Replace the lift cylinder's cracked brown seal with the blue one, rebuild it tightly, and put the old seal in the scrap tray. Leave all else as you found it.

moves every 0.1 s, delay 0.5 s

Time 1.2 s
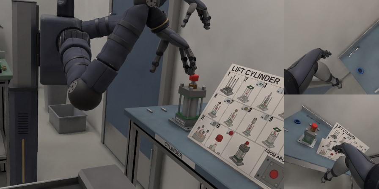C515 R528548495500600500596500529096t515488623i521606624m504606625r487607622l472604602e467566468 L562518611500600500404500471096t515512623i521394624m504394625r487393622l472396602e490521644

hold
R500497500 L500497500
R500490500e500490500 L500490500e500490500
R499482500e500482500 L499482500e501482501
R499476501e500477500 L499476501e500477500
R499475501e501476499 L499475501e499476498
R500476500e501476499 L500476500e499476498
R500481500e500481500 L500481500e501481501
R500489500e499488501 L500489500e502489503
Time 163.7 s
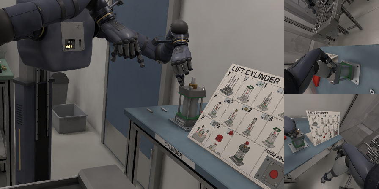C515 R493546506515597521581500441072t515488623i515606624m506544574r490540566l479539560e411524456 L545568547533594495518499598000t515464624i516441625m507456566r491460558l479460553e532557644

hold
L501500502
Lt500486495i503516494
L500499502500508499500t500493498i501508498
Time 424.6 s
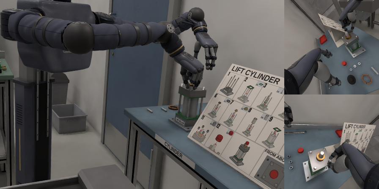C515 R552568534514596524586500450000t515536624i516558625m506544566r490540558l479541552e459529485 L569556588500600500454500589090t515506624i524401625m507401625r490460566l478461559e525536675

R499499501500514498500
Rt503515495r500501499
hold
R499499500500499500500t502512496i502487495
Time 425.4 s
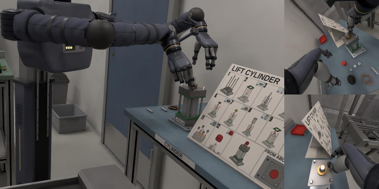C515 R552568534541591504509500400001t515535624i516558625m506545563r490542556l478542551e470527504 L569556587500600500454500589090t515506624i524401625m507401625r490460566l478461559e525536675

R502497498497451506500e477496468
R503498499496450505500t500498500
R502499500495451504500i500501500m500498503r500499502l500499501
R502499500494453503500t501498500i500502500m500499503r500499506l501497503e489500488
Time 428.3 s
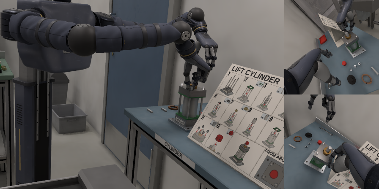C515 R552568534494599512591500541000t514536624i517558626m507544569r491540562l479540555e461530487 L569556588500600500454500589090t515506624i524401625m507401625r490460566l478461559e525536675

R498499500506547497500t506516495m500501498e511491514
R497500501506551495500m500501498r500501499l500501499
R497500502505555493500
R498499503504557492500
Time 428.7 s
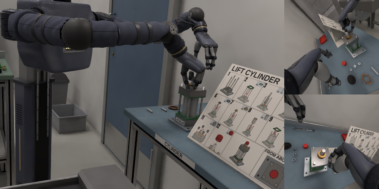C515 R552568534505597522598500479000t513536624i519558626m507544566r490540559l479540553e457526483 L569556588500600500454500589090t515506624i524401625m507401625r490460566l478461559e525536675

R498499503502547494500t505518494r500502499e524503541
R499499502500525497500
hold
hold
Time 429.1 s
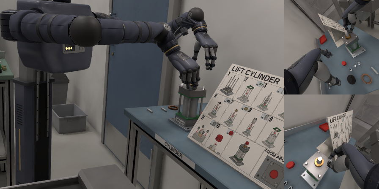C515 R551569534530594517550500413001t515535624i519558626m507545563r490541557l478541551e464525493 L569556588500600500454500589090t515506624i524401625m507401625r490460566l478461559e525537675

hold
Rt506518494
R500499500500499500500t505514495i500484494
R500498499500490502500t502505498i500494498
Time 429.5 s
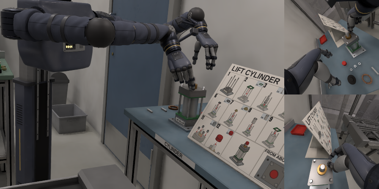C515 R551568534541591503509499400000t515536624i519558626m507545563r490543556l478541551e470526504 L569556588500600500454500589090t515506624i524401625m507401625r490460566l478461559e525536675

R500497498500478503500t500499500i501500500
R501496498499465505500t500498500i501502500e481492469
R501495498498455506500t500497500i501503500e478492466
R501496499496451507500t500496500i500504500e477497468
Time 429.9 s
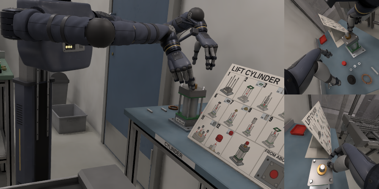C515 R551568534540591503510499400001t515535624i518558626m507545563r490543556l478541551e470526504 L569556588500600500454500589090t515506624i524401625m507401625r490460566l478461559e525536675

R502498499495450506500i499504500m500499505r500499502l500499503e481501475
R502501500495452504500i498503499m500499506r500498506
R502501500495455503500i498501499m500500507r500499504l501497504e491503489
R502502500495456502500i498500500m500500506r500499503l501499504
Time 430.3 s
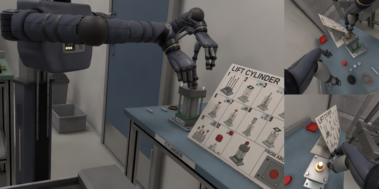C515 R552568534531594516547499412004t515533625i518560626m507545563r490543556l478541551e466524496 L569556588500600500454500589090t515506624i524401625m507401625r490460566l478461559e525537675

R501501501495457500500i499500500m500500502r500498504l500500503
R501502501495458499500i499500500m500500502l500500503
R501503501494458498500m500500502
R500504502494459498500r500500502e513508515
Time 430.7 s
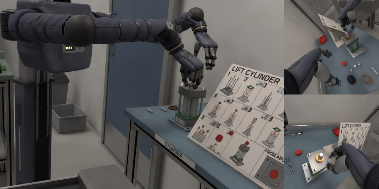C515 R552567534508597522594500465009t515530625i517564626m507544568r490541560l478540554e459524485 L569556588500600500454500589090t515506624i524401625m507401625r490460566l478461559e525536675

R500503502496473498500m500500502l500500501
R500501501499489499500r500501501
hold
hold
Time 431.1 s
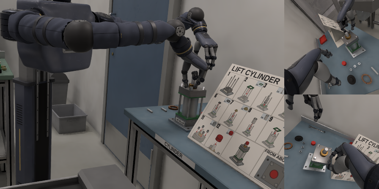C515 R552567534496599515596500528009t515530625i516564625m507544572r490539564l478539558e459528485 L569556588500600500454500589090t515506624i524401625m507401625r490460566l478461559e525536675

Rt500504500i500497500
Rt500506500i500495500
Ri500495500
Rt500505500i501495500
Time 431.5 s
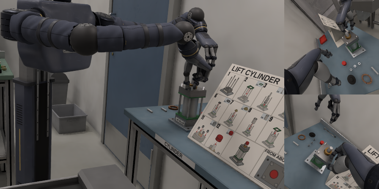C515 R552568534494599509582500558009t515530625i515564625m507543574r490540565l478539559e462530489 L569556588500600500454500589090t515506624i524401625m507401625r490460566l478461559e525536675

Rt500500499i501494500
Rt500506498i501494498
Rt501513496i502488496m500500497r500501498l501501498
Rt502519494i503483493r500500497
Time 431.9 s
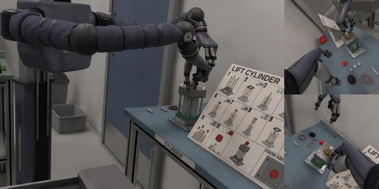C515 R552568534494599509582500558004t515533625i515561626m507544574r490540566l478539559e462530489 L569556588500600500454500589090t515506624i524401625m507401625r490460566l478461559e525536675

R499499499500502500500i503484493m500500497l501501497
R499499499502517501500t502519493i502483493m500500497r500500497
R500499499504534502500t502518494m500500497l500500498
R499499498506541501500m500500497r499500497l500500498
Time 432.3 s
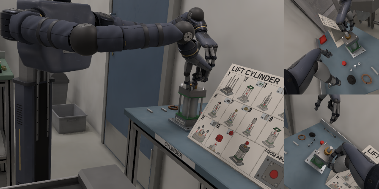C515 R552568534494599509582500558002t515534624i516558626m507544574r490540565l478539559e462530489 L569556588500600500454500589090t515506624i524401625m507401625r490460566l478461559e525536675

R498499498506542500500
R498499499506542500500m500500497r500500497l500501498
R498499499507543499500
R498500499507544498500
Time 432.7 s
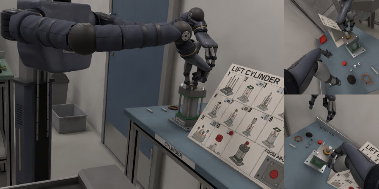C515 R552568534495599513594501535001t515535624i516558625m507544569r491541561l479540556e460529486 L569556588500600500454500589090t515506624i524401625m507401625r490460566l478461559e525536675

R497499500506547497500m500500497r500501498l500501498
R497499500506551495500
R497500501505554494500
R497500502504557493500m500501499r499501499l500500499e527503541
